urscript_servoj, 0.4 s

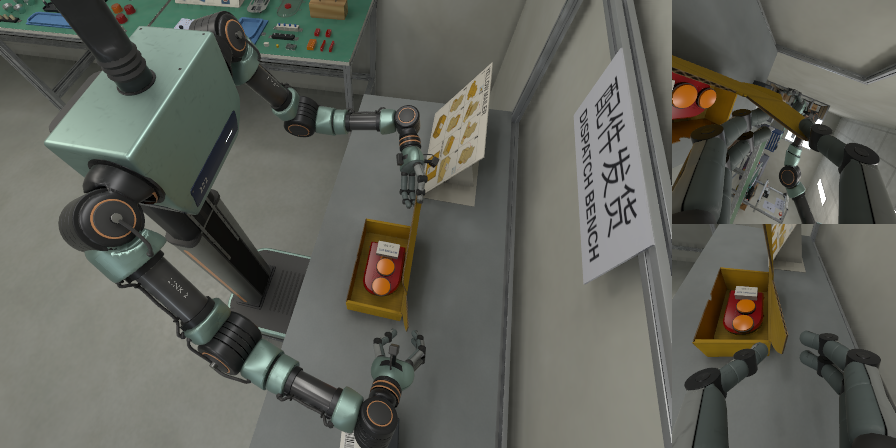R joints 32 20 57 72 -91 -13, 598 -227 222, 14 81 -57, 98 -4 18, 33, tips 0 -25 145, 12 24 147, -12 24 147. L joints 17 14 80 87 -79 117, 569 117 286, 26 -93 -25, 34 -16 93, 29, tips 0 24 146, 12 -23 147, -12 -21 147. Torso joints 872. Base. Camera 551 -391 1076, -19 44 -88, 96 25 -9
servoj([0.5576, 0.3526, 1.0032, 1.2561, -1.5954, -0.2243]) # right
rq_move(189) # right
set_thumb([0.000, -0.025, 0.145]) # right
set_index([0.012, 0.024, 0.147]) # right
set_middle([-0.012, 0.024, 0.147]) # right
servoj([0.2981, 0.2467, 1.4038, 1.5192, -1.3833, 2.0477]) # left
rq_move(196) # left
set_thumb([0.000, 0.024, 0.146]) # left
set_index([0.012, -0.023, 0.147]) # left
set_middle([-0.012, -0.021, 0.147]) # left
set_torso([0.872])
set_base([0.000, 0.000, 0.0000])

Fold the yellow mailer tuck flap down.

servoj([0.5642, 0.3496, 0.9931, 1.2521, -1.5948, -0.2272]) # right
set_thumb([0.000, -0.026, 0.145]) # right
set_index([0.012, 0.024, 0.146]) # right
servoj([0.2248, 0.2571, 1.4231, 1.5670, -1.3433, 1.4797]) # left
rq_move(224) # left
set_thumb([0.000, 0.020, 0.145]) # left
set_index([0.012, -0.019, 0.146]) # left
set_middle([-0.012, -0.018, 0.146]) # left
